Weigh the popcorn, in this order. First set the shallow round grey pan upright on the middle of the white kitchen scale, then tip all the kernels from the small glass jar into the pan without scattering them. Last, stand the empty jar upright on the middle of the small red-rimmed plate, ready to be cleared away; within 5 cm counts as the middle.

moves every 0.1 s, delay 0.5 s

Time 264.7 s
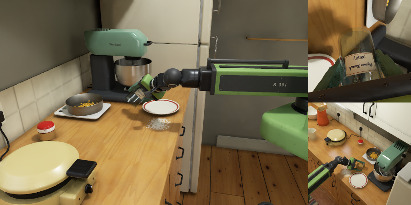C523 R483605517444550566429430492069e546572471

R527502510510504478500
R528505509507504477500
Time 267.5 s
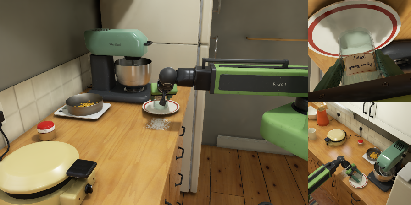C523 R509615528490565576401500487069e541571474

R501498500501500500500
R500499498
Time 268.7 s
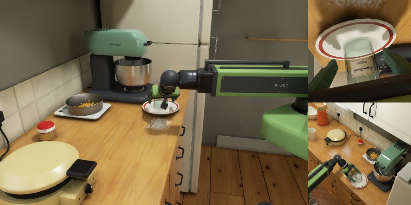C523 R511614516489563577401500486100e543572464

R502495485
hold
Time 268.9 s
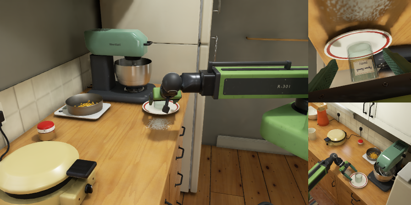C523 R512612509489561579401500486100e544572460

hold
R500500500
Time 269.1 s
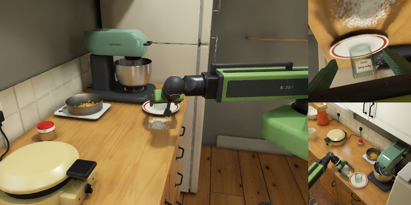C523 R513610501488558581401500486100e546572450

hold
hold
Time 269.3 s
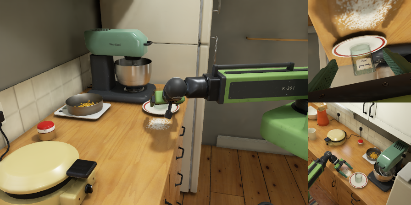C523 R513609498488556582401500486100e546572447

hold
hold
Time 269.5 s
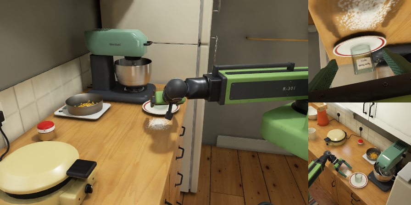C523 R514609497489556582401500486100e546572446

hold
hold
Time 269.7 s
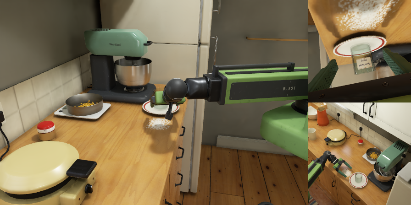C523 R514609497489556582401500486100e546572446

hold
hold
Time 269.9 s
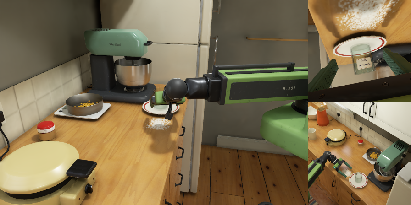C523 R514609497489556582401500486100e546572446

hold
hold
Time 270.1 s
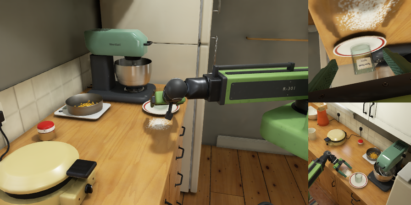C523 R514609497489556582401500486100e546572446

hold
hold
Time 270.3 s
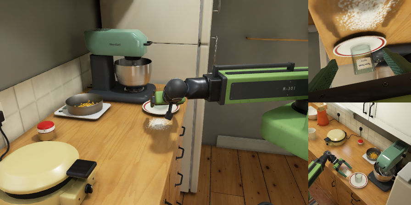C523 R514609497489556582401500486100e546572446

hold
hold
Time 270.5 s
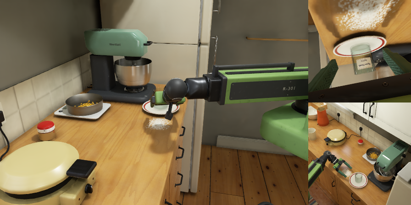C523 R514609497489556582401500486100e546572446

hold
hold
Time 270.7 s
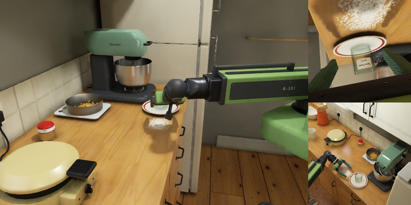C523 R514609497489556582401500486100e546572446

hold
hold
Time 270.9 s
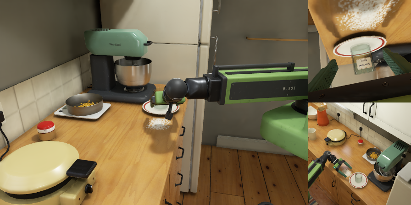C523 R514609497489556582401500486100e546572446

hold
hold
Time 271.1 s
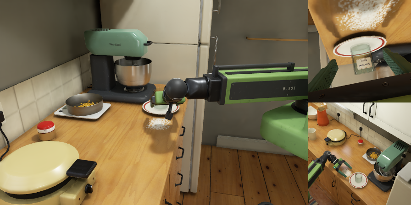C523 R514609497489556582401500486100e546572446

done
